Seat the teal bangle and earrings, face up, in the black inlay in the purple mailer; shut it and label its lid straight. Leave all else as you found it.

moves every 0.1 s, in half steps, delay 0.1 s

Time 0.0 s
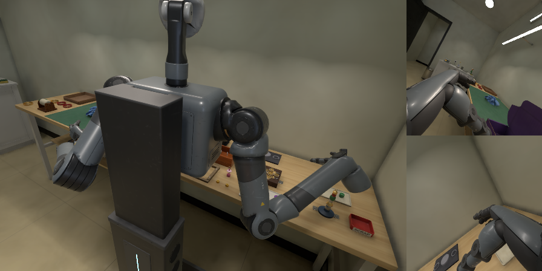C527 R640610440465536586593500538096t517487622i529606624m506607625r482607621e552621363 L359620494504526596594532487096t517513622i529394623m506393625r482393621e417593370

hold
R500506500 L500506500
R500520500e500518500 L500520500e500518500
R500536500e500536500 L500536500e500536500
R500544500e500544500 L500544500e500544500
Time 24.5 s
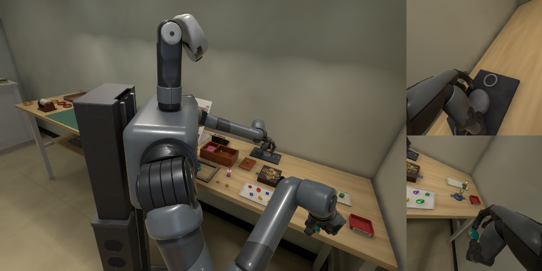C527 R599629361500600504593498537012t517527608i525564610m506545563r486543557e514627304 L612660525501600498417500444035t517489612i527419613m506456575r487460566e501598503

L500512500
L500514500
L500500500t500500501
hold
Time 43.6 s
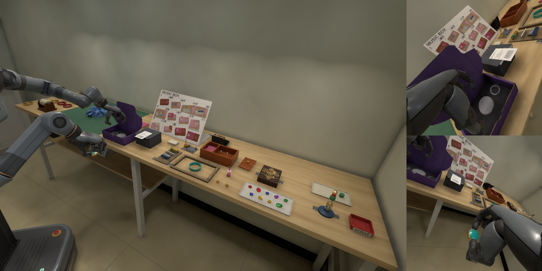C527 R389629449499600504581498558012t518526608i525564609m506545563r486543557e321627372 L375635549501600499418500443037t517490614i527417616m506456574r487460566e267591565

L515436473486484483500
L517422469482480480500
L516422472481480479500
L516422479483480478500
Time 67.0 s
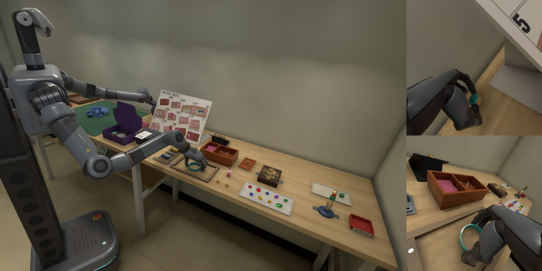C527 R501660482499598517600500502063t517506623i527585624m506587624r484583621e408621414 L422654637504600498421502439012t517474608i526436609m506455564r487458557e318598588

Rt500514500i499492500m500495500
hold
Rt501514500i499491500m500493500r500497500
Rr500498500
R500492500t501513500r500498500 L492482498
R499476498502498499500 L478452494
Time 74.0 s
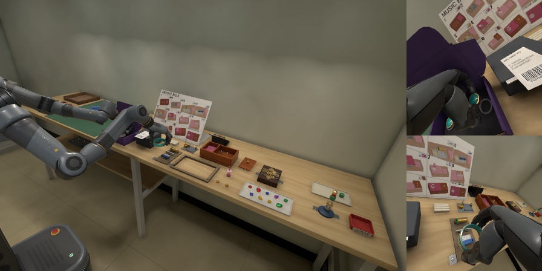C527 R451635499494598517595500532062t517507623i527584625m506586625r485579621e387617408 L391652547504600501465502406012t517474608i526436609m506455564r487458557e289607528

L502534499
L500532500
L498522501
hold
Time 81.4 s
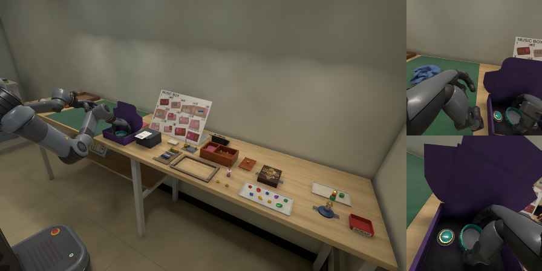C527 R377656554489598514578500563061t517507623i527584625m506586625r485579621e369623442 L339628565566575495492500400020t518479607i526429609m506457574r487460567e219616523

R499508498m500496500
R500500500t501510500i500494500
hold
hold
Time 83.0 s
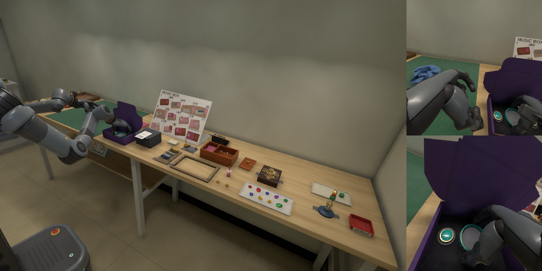C527 R377657554489598514578500563072t517502623i527590625m506592625r484587621e369623442 L339628565566575495492500400020t518479607i526429609m506457574r487460567e219616523

Rt500499500
hold
R500496500500498500500m500501499
R500488500
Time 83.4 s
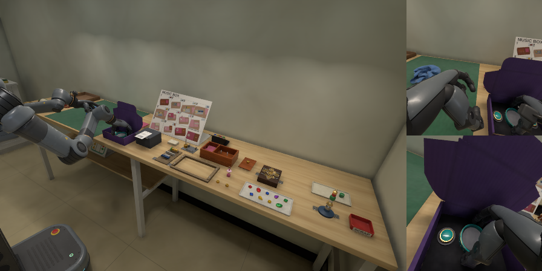C527 R377657554489598514577500563075t517501623i528592625m506595625r483592621e369623441 L339628565566575495492500400020t518479607i526429609m506457574r487460567e219616523

R502474499m500498500
R502460499
R500446500
R500432500m500499500
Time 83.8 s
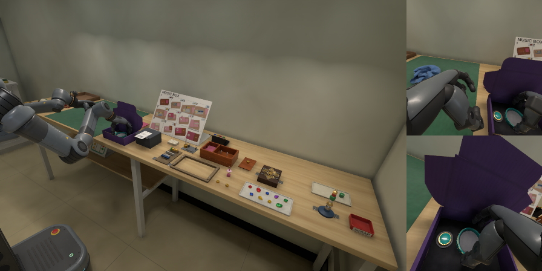C527 R377648554489598514577500564074t517501623i528592625m506593625r483592621e370622443 L339628565566575495492500400020t518479607i526429609m506457574r487460567e219616523

R498446501
R500474500
hold
hold
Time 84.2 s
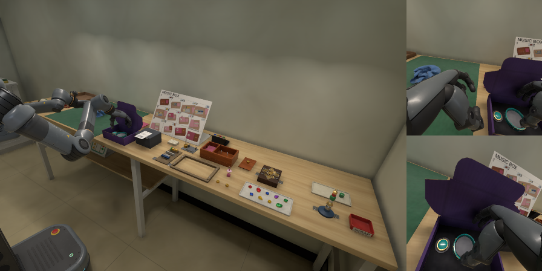C527 R377641554489598514577500564074t517501623i528592625m506593624r483592621e371621444 L339628565566575495492500400020t518479607i526429609m506457574r487460567e219616523

R498498497
R488480484
R481462472500502500500
R487470477
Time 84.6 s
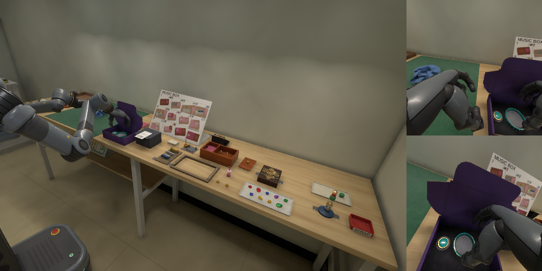C527 R375637551489598514578500563074t517502623i528592625m506593624r483592621e371621443 L339628565566575495492500400020t518479607i526429609m506457574r487460567e219616523

hold
hold
hold
hold
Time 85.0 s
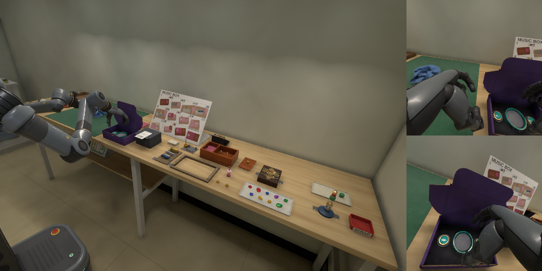C527 R375636550489598514578500563074t517502623i528592625m506593624r483592621e371621443 L339628565566575495492500400020t518479607i526429609m506457574r487460567e219616523

Lt500501503i500496505m500500504r500500501
Lt499510512i501486514m500496521r500501513
Lt499524516i502473515m500476542r500492537
Lt500529511i503471508m500444544r497456552
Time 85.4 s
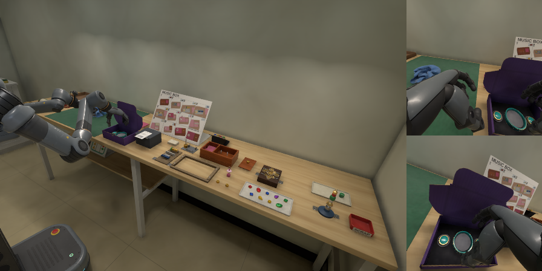C527 R374636550489598514578500563074t517502623i528592625m506593624r483592621e371621443 L339628565566575495492500400040t517489619i527413623m506453597r487461583e219616523

Lt500524503m500447528r495439540
Li501492498m500460508r496448517
Lm500482499r497470500
Lm500492499r499487498
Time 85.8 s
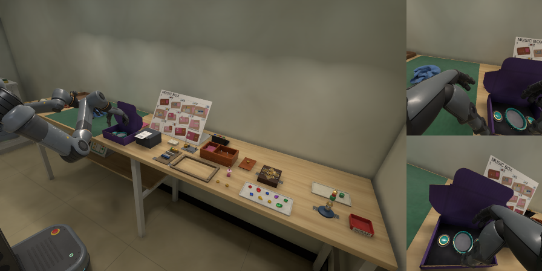C527 R374636550489598514578500563074t517502623i528592625m506593624r483592621e371621443 L339628565566575495492500400096t517512622i529394623m506396625r483400622e219616523

hold
hold
hold
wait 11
R500458500500494500500t500503500i500499500m500498500r500498500e513486511 L504484523504508511500t500491502i499507502m500502500r500502500
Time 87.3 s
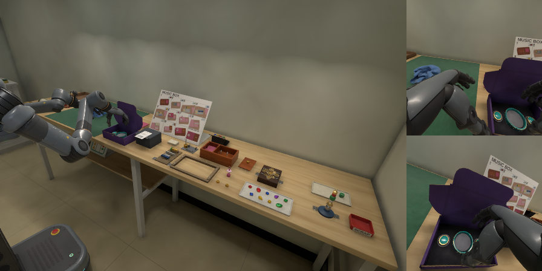C527 R374636550489598514578500563074t517502623i528592625m506593624r483592621e371621443 L339628565566575495492500400096t517512622i529394623m506393625r482394621e219616523

R500416500500488500500t500508500i499493500m500492500r501493500e523474524 L511468547506516522500t500485502i499513502m500508500r501507500
R503400501500486500500t500513500i499489500m500488500r501488500 L513460555508518526500t500483501i498516501m500512500r501511500
R503404501498486501500t500512500i499489500m500488500r501488500 L516462551508518526500t500487500i499511500m500512500r501511500
R503404501497486499500t500511500i499489500m500488500r501488500 L520462542508518526500t500488500i499510500m500512500r501511500
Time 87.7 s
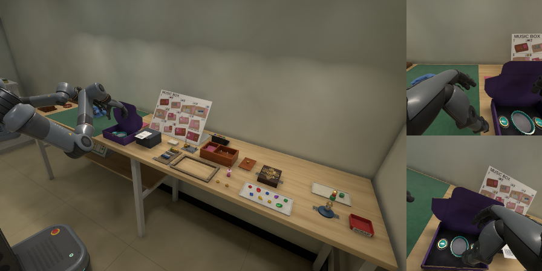C527 R375619550488598513572500569056t517511624i527583625m506583625r484583621e375615449 L341622574553584492481503402074t517497624i528409625m506403625r483403621e225606536

R507410500499486498500t500510500i499488500m500489500r501489500 L527462531508520526500t500487500i499511500m500512500r501511500
R523426500500488500500t500508500i499495500m500495500r500495500 L535462517508518526500t500484500i499511500m500512500r501511500
R541440499500488500500t500502500i500495500m500496500r500496500 L542462505508518526500i499511500m500512500r501511500
R562460499500486500500t500502500 L551462496508518526500t500498500m500512500r501512500
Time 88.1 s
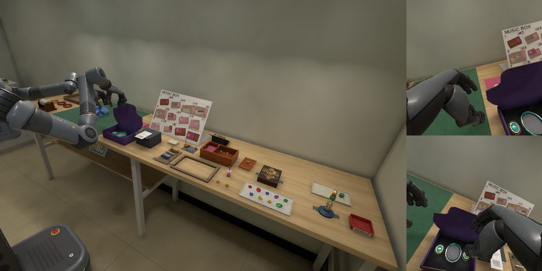C527 R378601550487599511565500576034t517522624i526572625m506572625r485572621e379608454 L347614579535593490466503406045t517481624i526421625m506418625r484416621e237597546

R575476498500486500500t500504499i500495499 L554464490508518526500t500499500i499506500m500511500r501512500
R587488498500488500500t500501500i500499500 L551476492508516521500t500499500i500504500m500505500r500505500
R592498500500488500500t500501500 L546494499505512516500m500503500r500504500
R585512499500486500500 L536518509502506508500t500499500i500503500
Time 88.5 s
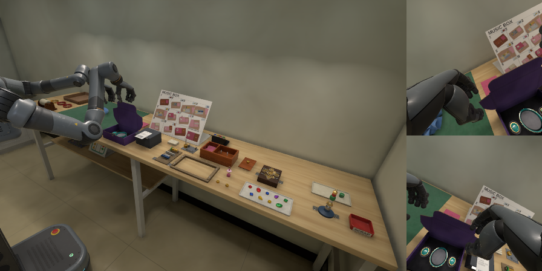C527 R395596549486599509557501582030t517524623i526569625m506570625r485570621e385603453 L358609578517598492454501411033t517478624i526429625m506429625r485428621e253591551

R572526500502486499500 L526532517502502503500t501493498i500506498m500504499
R542548505501490497500 L512526514t500499500i500501500m500501500
R516566512499492498500 L503508505i500498500
R505566520 Le495494503
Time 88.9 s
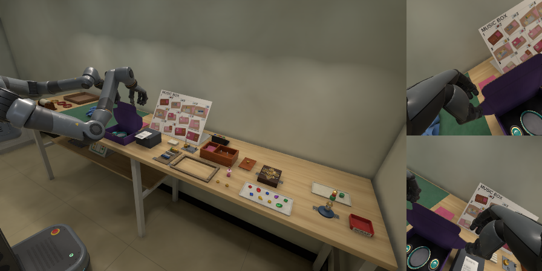C527 R408604550486599507549501587030t517524623i526570625m506570625r485570621e387604449 L362613580513599493452500412026t517475623i525432624m506431624r485429621e256591550

R502554527 Lm500499500
R502532520
hold
hold
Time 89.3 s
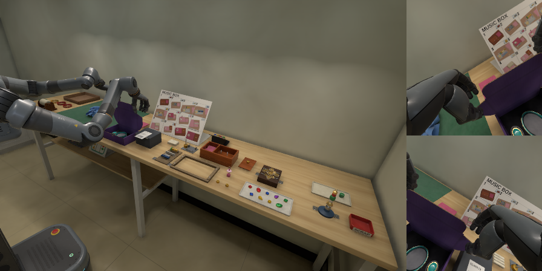C527 R409614555486599507548501588030t517524623i526570625m506570625r485570621e386605450 L362613581514599493453500412030t517477623i526430625m506430624r485429621e256590551

hold
hold
R497512502 L503512498499502498500
R495524503502500499500 L510524497
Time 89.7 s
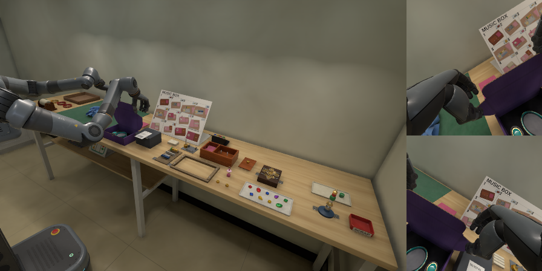C527 R409614555486599507548501588030t517524623i526570625m506570625r485570621e385605450 L363614580514599493452500412030t517477623i526430625m506430624r485429621e256591551

R494532501 L508530498
R496532500 L506530499
R497534499 L503532498
R498532501 L501532497
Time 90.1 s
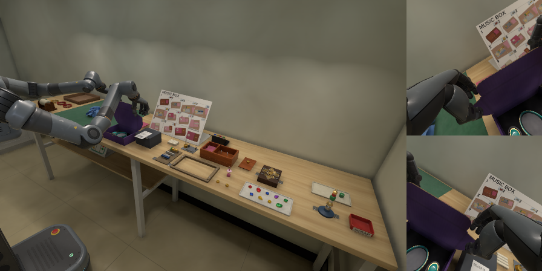C527 R408621555486599507548500588030t517524623i526570625m506570625r485570621e384608448 L364620580514599492452500412030t517477623i526430625m506430624r485429621e256594549

R498520501 L499522498
R500508500501498502500 L498508501
hold
R500500500500500500500t500502500i500496500m500497500r500497500 Lt500497500i500503500m500503500r500504500
